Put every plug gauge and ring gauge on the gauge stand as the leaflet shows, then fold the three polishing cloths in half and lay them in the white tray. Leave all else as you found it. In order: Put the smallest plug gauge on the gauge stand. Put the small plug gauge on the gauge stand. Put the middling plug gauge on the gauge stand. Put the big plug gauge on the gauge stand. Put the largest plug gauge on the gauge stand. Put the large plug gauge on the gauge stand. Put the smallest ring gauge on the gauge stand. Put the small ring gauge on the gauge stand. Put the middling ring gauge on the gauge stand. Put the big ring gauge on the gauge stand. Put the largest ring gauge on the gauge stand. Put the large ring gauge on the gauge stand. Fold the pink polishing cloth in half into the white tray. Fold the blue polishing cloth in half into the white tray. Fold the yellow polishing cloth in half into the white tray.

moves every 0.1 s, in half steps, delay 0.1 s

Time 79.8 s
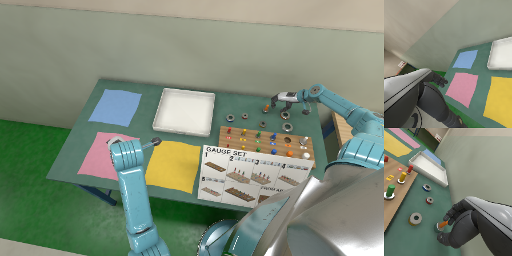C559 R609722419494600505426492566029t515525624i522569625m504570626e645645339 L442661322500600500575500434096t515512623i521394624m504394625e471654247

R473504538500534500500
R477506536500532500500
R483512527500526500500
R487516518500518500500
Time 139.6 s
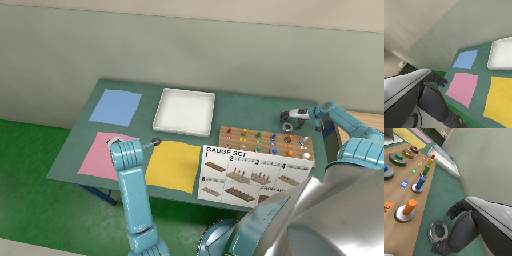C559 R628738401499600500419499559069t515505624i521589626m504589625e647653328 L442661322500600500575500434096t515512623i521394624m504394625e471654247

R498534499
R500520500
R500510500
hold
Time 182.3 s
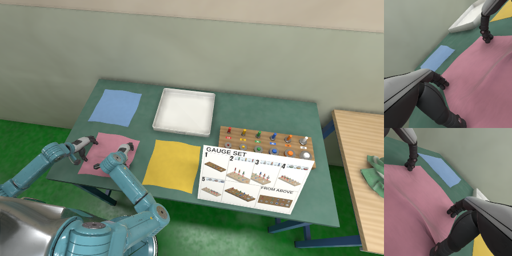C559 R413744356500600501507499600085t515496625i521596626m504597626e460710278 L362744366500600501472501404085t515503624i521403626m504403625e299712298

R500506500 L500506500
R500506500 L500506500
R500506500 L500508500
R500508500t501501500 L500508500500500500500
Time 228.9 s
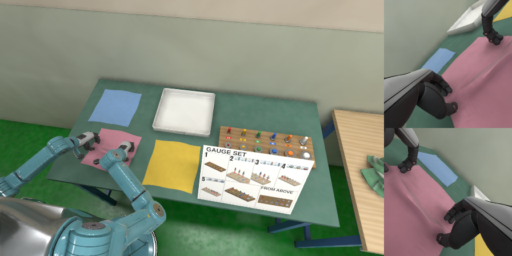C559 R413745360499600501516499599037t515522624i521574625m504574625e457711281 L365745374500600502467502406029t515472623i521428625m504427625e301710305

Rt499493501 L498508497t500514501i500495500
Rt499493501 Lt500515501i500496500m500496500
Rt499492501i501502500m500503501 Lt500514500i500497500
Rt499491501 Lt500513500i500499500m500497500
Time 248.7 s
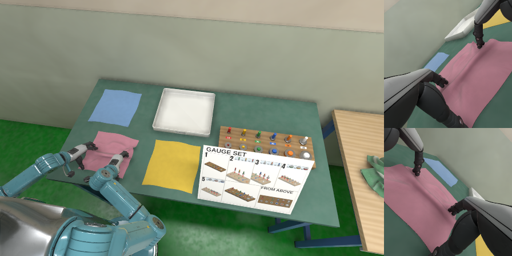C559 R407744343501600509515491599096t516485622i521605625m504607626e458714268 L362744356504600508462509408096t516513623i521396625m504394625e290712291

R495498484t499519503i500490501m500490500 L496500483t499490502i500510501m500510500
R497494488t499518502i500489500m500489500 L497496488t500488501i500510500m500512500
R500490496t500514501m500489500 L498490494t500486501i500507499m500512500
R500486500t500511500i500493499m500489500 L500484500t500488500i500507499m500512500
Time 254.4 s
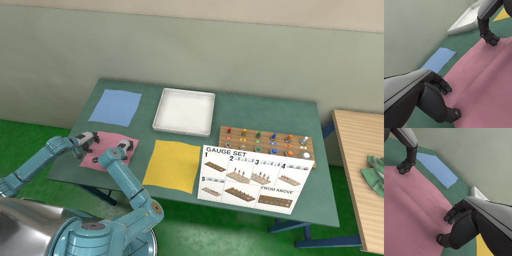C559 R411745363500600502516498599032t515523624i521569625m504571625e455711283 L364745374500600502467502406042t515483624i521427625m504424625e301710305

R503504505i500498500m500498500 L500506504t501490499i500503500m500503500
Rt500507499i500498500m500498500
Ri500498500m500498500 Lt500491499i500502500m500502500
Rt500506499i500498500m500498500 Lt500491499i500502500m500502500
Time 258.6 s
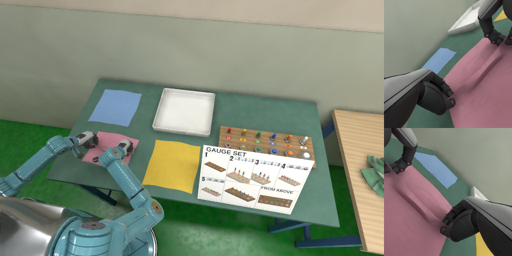C559 R412744363500600502516498599001t516540623i521556624m504557625e455710283 L364744375501600502467502406002t516460622i521444624m504442624e301710305

R500486500 L500486500
R500486500 L500486500
R500486500 L500486500
R500486500 L500486500
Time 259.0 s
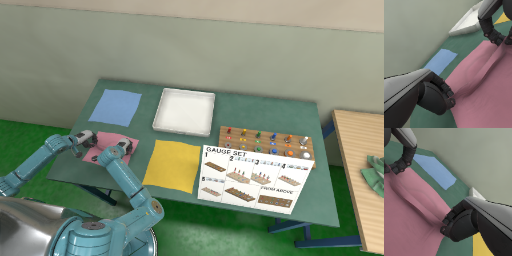C559 R412741363500600502516498599001t516540623i521556624m504557625e455710284 L365741375501600502467502406002t516460622i521444624m504442624e301710306

R500486500 L500486500
R500482500 L500480500502500499500
R500474500502500499500 L500472500e494494509
R500468500 L500468500502500499500e493492512
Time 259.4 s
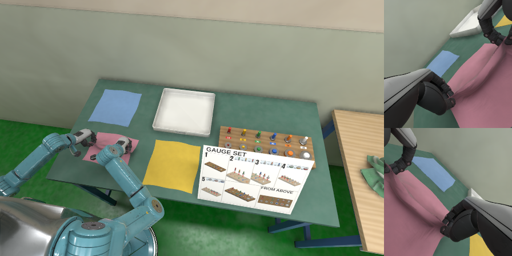C559 R412738363500600503516498599001t516540623i521556624m504557625e455710284 L365738375501600503467503406002t516460622i521444624m504442624e301709306

R500466500504500500500 L500466500503500501500
R500466500 L500466500503500501500
R500464500502500499500 L500464500503500498500
R500464500502500499500 L500464500
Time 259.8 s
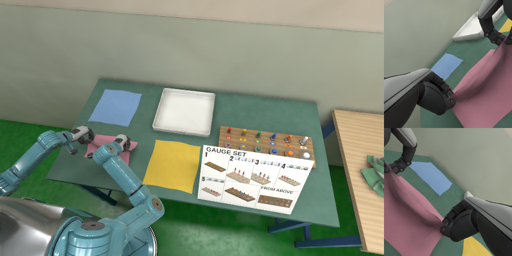C559 R412729363501600505516495599001t516540623i521556624m504557625e455709287 L365730375502600505467506406002t516460622i521444624m504442624e300708309

R500464500503500498500 L500464500502500499500
R500464500504500500500 L500466500503500501500
R500466500e504492514 L502464499504500500500
R499466498503500501500 L499466498
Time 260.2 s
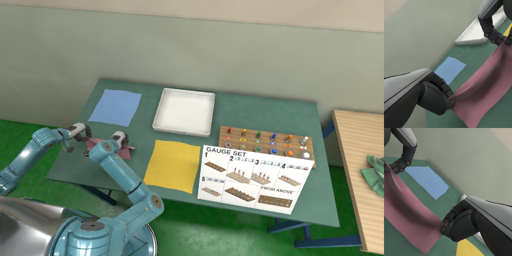C559 R412722363501600508516492598001t516540623i521556624m504557625e455707289 L364722375502600507467508406002t516460622i521444624m504442624e300706311

R500466500i500495499 L500466500502500499500
R500466500502500499500 L500466500502500499500
R500470500502500499500 L500468500502500499500
R499478498502500499500t500506498 L500480500502500499500
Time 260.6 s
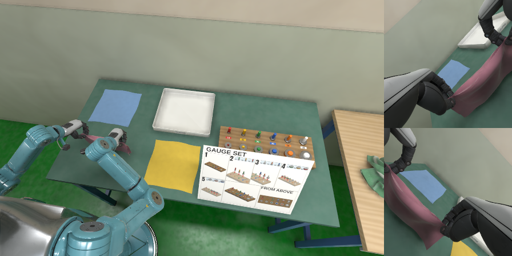C559 R412715363501600509516491598001t516540623i521556625m504557625e455706292 L364715375503600509468509406002t516460622i521444624m504442624e301705314

L500490500
R500498500
hold
hold
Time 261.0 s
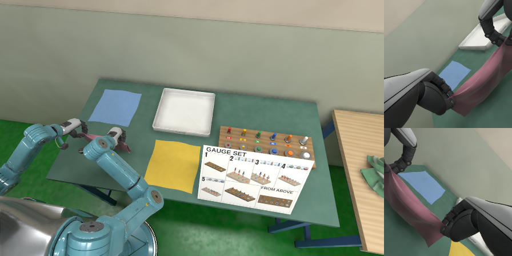C559 R412713363502600510516490598001t516540623i521556625m504557625e454705293 L364714375503600509468510406002t516460622i521444624m504442624e301705314

hold
hold
hold
hold
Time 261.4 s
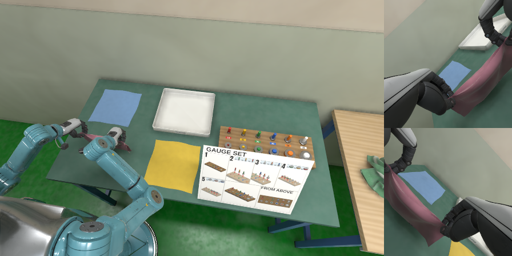C559 R412713363502600510516490598001t516540623i521556625m504557625e454705293 L365714375503600509468510406002t516460622i521444624m504442624e301705314

hold
hold
hold
hold
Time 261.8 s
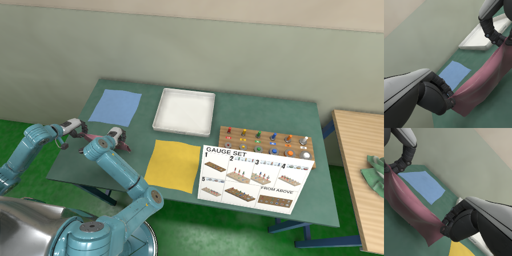C559 R412713363502600510516490598001t516540623i521556625m504557625e454705293 L365714375503600509468510406002t516460622i521444624m504442624e301705314

hold
hold
R508498512502500499500 L507498507502500499500
R517496523505500497500 L515498516504500500500
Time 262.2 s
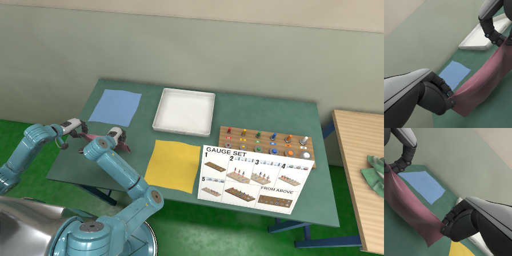C559 R412713363502600510516490598001t516540623i521556625m504557625e454705293 L365714375503599509468510406002t516460622i521444624m504442624e301705314

R523496533507500496500 L523496525506500498500
R526496538508500497500 L525496529507502496500
R527494539508502497500 L525494529507502496500
R526494538507502496500 L525494529507500496500
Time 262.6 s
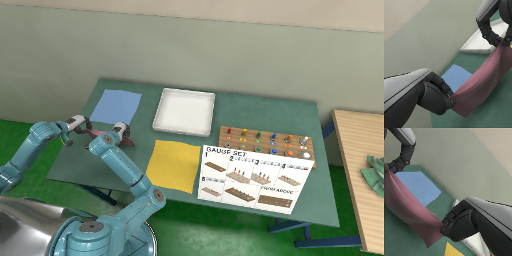C559 R417713371504599514516485598001t516540623i521556625m504557625e456704294 L369713381505599514467515407002t516460622i521444624m504442624e305704316

R528496537507500496500 L528496529507500496500
R529496538507500496500 L527496531507502496500
R527494539507500496500 L527494531507502496500
R526494538507502496500 L525494529507500496500
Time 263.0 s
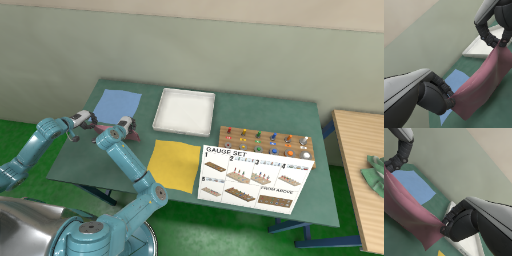C559 R424711380508598519516480597001t516540623i521556625m504557625e459701297 L376711388509598519467520408002t516460622i521444624m504442624e310702319

R528496537507502496500e514486510 L525496529507500496500
R529496538508500495500 L527496528507500496500e507484519
R527496539507500496500 L527494531508500497500e500478526
R526494538507500496500 L525494532508502497500e505480523
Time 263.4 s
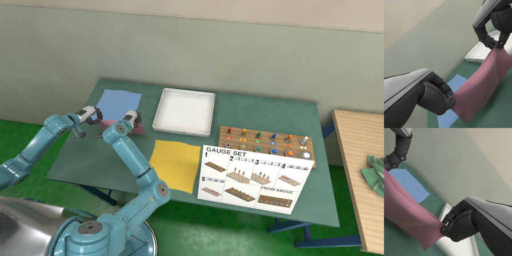C559 R430710389511596524516474595001t516540623i521556625m504557625e461698299 L382710394511597524468526409002t516460622i521444624m504442624e313699323

R526494538507500496500 L527496531507502496500e506482520
R529494538508502495500 L527494528508500495500e505478523
R529496538507502496500 L525494529507500496500e509482518
R526496538507500496500 L525496529507502496500e517488513
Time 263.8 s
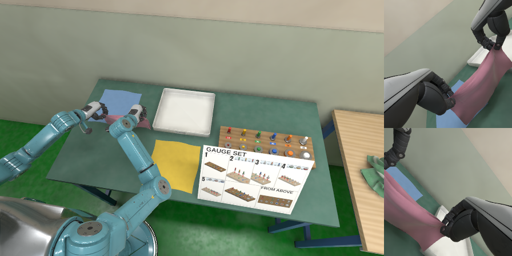C559 R436709397515595529516469594001t516540623i521556625m504557625e462696302 L387709401514595528468531411002t516460622i521444624m504442624e315695328

R526496538507500496500 L528496529507502496500
R528496537507502496500 L528496529507500496500
R527494539508502497500 L525494529507500496500
R526494538508500495500 L525494529507500496500
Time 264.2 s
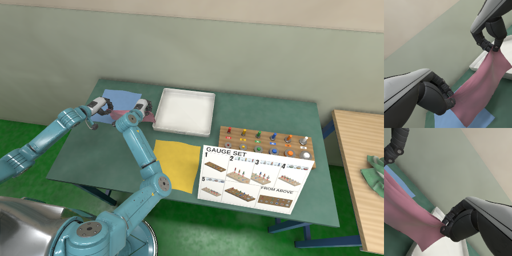C559 R442708405518593533516464592001t516540623i521556625m504557625e463693305 L393708408517593533468536412002t516460622i521444624m504442624e320693330

R525496536508500495500 L524494530507500496500
R524496534507500496500 L523496525507502496500
R519498526 L517498520
R512498519503500498500 L513498513504500500500
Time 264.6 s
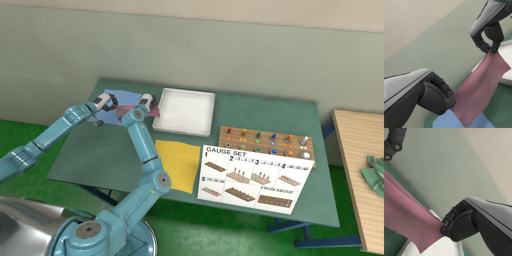C559 R447707413521591537514460591001t516540623i521556625m504557625e462690307 L398707413519591536468541414002t516460622i521444624m504442624e325690331

R508498512 L507498507
R504500507 L505498504502500499500
R502500503502500499500
hold
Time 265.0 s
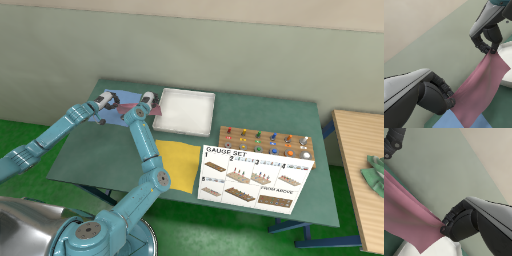C559 R448707415521590538514458590001t516540623i521556625m504557625e462690308 L399707415520591537469542415002t516460622i521444624m504442624e326690332

hold
hold
hold
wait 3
R500498500e487508499
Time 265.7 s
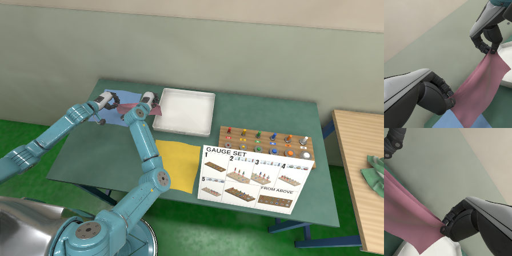C559 R448707415522590538514458590001t516540623i521556625m504557625e462690308 L399707414520591537469542415002t516460622i521444624m504442624e326690332

Re469520496
Re456526495
Re452526495
Re449524494
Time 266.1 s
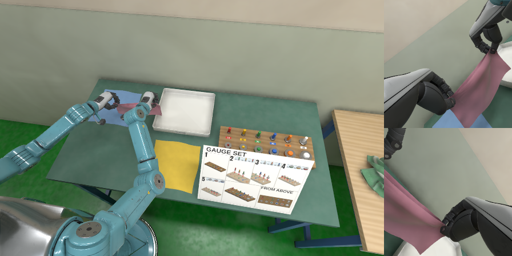C559 R448707415521590538514458590001t516540623i521556625m504557625e454694307 L399707415520591537469542415002t516460622i521444624m504442624e326690332

R500502500e456518497
Re476508499
hold
hold
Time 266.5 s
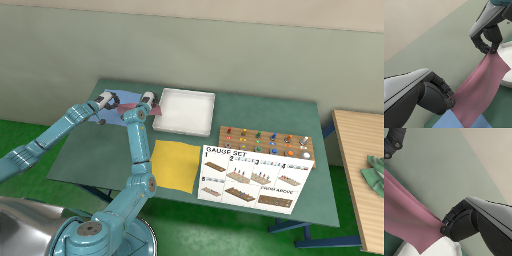C559 R449707415522590538514458590001t516540623i521556625m504557625e448697306 L399707414520591537469542415002t516460622i521444624m504442624e326690332

hold
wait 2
B506495495
B517487486
L505504504 B528477475
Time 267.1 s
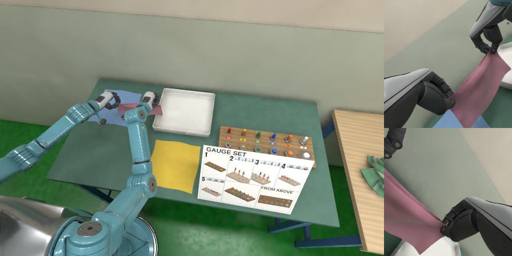C559 R454706415523590538516458589001t516540623i521556625m504557625e452697308 L404706416521590537467542415002t516460622i521444624m504442624e330690335

B537470467
B542466463
B542466463
B538469467
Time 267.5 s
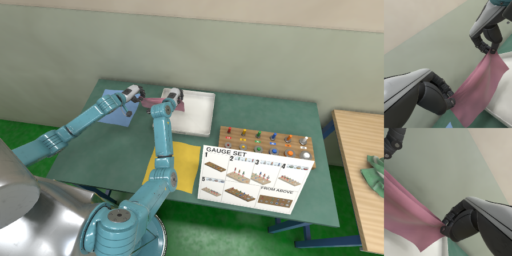C559 R489707421526590535525458587001t516540623i521556625m504556625e475697314 L440707427524591535458542419002t516460622i521444624m504442624e357690354

B530476473
B519484482
B507494493
hold
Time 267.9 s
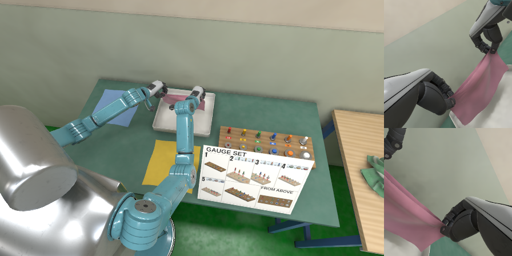C559 R508707422528590534531458586001t516540623i521556625m504556625e488697316 L460707431526591533454542422002t516460622i521444624m504442624e372690363

hold
hold
hold
hold
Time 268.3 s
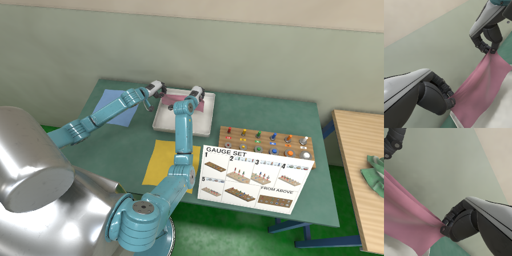C559 R507707422528590534530458586001t516540623i521556625m504556625e487697316 L459707431526591533454542422002t516460622i521444624m504442624e371690363

hold
hold
hold
hold
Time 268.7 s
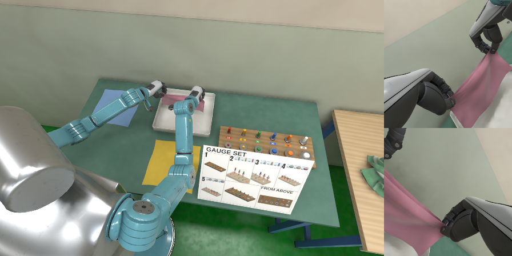C559 R507707422528590534530458586001t516540623i521556625m504556625e487697316 L459707431526591533454542422002t516460622i521444624m504442624e371690363

hold
hold
hold
hold
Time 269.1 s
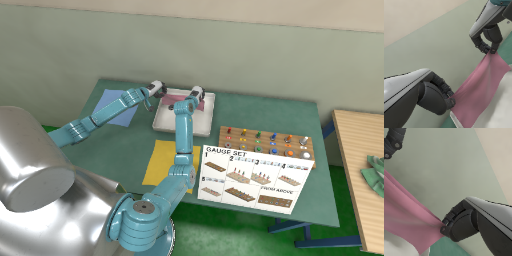C559 R507707422528590534530458586001t516540623i521556625m504556625e487697316 L459707431526591533454542422002t516460622i521444624m504442624e371690363

hold
hold
hold
hold
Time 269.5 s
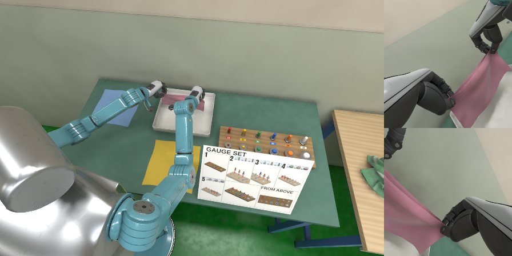C559 R507707422528590534530458586001t516540623i521556625m504556625e487697316 L459707431526591533454542422002t516460622i521444624m504442624e371690363

hold
hold
hold
hold
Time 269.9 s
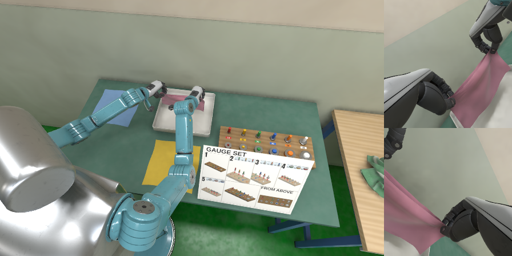C559 R507707422528590534530458586001t516540623i521556625m504556625e487697316 L459707431526591533454542422002t516460622i521444624m504442624e371690363

R501502501 L501502501
R501508510 L503508509
R502514517500498500500e510490507 L504514516
R503516521e514486509 L502516520500498500500
R505518520500498500500e514484509 L503516521
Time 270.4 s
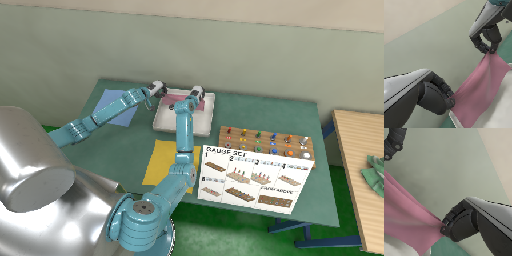C559 R507710425528590534529458586001t516540623i521556625m504556625e488695317 L459710434526591533454542422002t516460622i521444624m504442624e373689363

R505516520e510484510 L505516520
R505518520500498500500e508484512 L505518520
R503518521500496500500e507482513 L505520520
R505518523e504482513 L503518521501498499500
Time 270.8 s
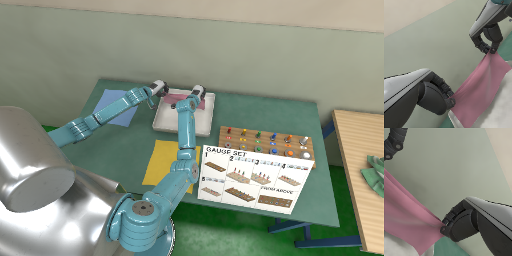C559 R508713429527590534528458587001t516540623i521556625m504556625e490691320 L460714438526591533454542421002t516460622i521444624m504442624e375687364

R506516521 L505516520
R503516521500498500500 L505518520500498500500
R503516521 L505518520
R504516519500498500500 L504516519
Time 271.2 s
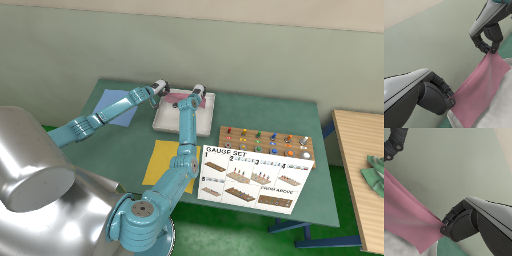C559 R509717434527590535527458587001t516540623i521556625m504556625e489687324 L461717443525591534456542421002t516460622i521444624m504442624e379684364

R502510511 L502510511e507486504
hold
hold
hold
